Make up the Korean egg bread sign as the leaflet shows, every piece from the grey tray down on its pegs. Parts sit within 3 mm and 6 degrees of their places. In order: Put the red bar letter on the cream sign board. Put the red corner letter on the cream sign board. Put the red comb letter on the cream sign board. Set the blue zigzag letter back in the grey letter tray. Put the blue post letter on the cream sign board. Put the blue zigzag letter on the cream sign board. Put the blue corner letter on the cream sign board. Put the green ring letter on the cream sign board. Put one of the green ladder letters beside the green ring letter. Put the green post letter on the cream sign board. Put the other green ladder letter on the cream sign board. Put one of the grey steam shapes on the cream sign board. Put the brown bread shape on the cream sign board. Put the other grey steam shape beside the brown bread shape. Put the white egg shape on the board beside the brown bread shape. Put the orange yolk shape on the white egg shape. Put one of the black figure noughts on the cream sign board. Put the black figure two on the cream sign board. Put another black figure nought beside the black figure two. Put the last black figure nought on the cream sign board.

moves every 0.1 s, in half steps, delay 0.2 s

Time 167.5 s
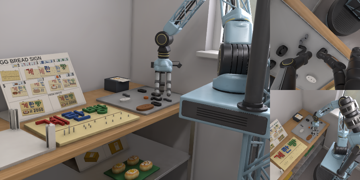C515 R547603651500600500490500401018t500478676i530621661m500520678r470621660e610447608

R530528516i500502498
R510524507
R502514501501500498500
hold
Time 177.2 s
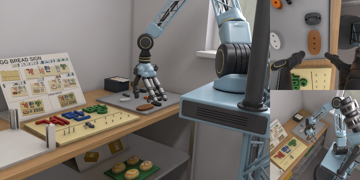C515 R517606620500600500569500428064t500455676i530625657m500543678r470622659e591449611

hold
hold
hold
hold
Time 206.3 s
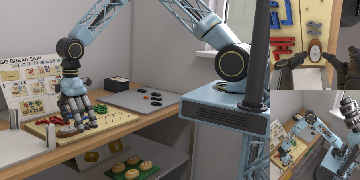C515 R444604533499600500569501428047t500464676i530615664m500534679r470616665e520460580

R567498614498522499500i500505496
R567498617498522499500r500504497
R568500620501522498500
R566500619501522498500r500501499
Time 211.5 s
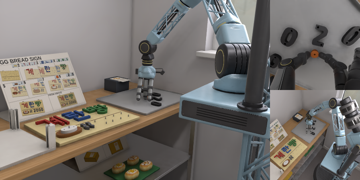C515 R521617669500600500486500401024t500474676i530621660m500521678r470620661e588463625

R501494498i500496503r500494504
R501474498
R495450489
R485430473500496500500i500498502r500499501
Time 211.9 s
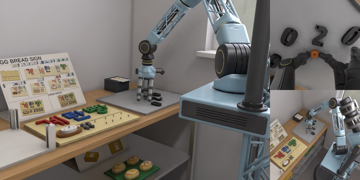C515 R522615669500600500486500401024t500474676i530615665m500521678r470613666e588462625

R467434446500490500500
R450452414498486499500
R437474391498484499500i500503498m500496499r500499501
R431490382500482500500
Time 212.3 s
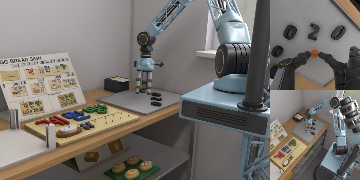C515 R516603659500600500492500400024t500474676i530614666m500521678r470612666e588454616

R431498379500482500500
R432500380497482500500
R431500382497482500500
R431500382499480502500e450494477
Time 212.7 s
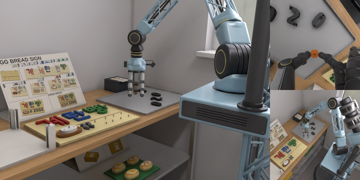C515 R502602635500600500504500400024t500474676i530615665m500521678r470612667e577449609

R432500380500480500500
R432500380500482500500
R431500379500482500500
R430500380499482502500
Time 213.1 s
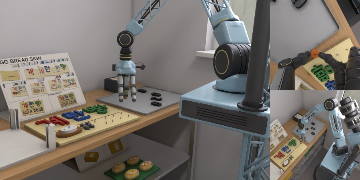C515 R489602611500600500517500401024t500474676i530615665m500521678r470611667e566447603

R431500382497482501500
R434500381497482501500
R432500380500480500500
R432500380500480500500
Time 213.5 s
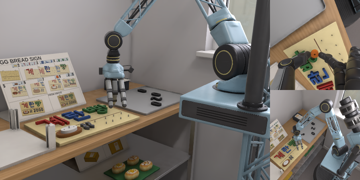C515 R475602587500600500530500404024t500474676i530615665m500521678r470611667e553448596

R432500380499480502500
R433500383499482502500e433522470
R434500381499482502500
R432500380500482500500
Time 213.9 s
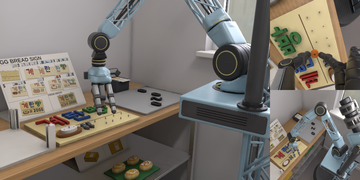C515 R461602563500600500542500409024t500474676i530615665m500521678r470611667e539451589

R433500383500482500500
R437500391500482500500
R447500405499486502500
R456502420499488502500
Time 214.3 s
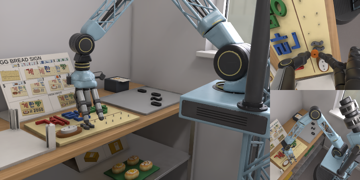C515 R448602540501600500553500415024t500474676i530615665m500521678r470611667e524456581

R466504440499490502500
R479512461
R489512480
R496506492499498502500
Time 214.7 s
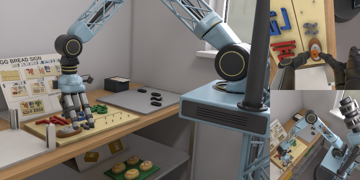C515 R441603527501600500559500419024t500474676i530615665m500521678r470611667e516461575

hold
hold
hold
R503502502
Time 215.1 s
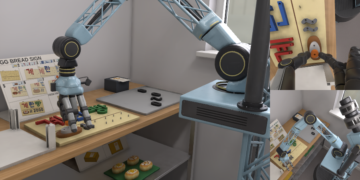C515 R440604526500600500560500420024t500474676i530615665m500521678r470611667e515461575

R505506503500502500500
R503510502
R503510500
R500510500
R500510500
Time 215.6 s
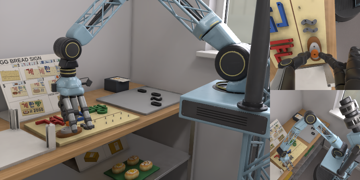C515 R441606527500600500559500419024t500474676i530615665m500521678r470611667e515462575

R500510500
R500508500
R500504500502500501500
hold
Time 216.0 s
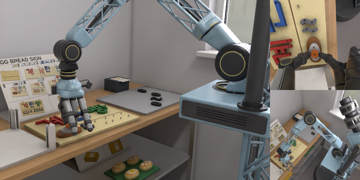C515 R441608526500600500559500419024t500474676i530615665m500521678r470611667e514463575

hold
hold
hold
hold
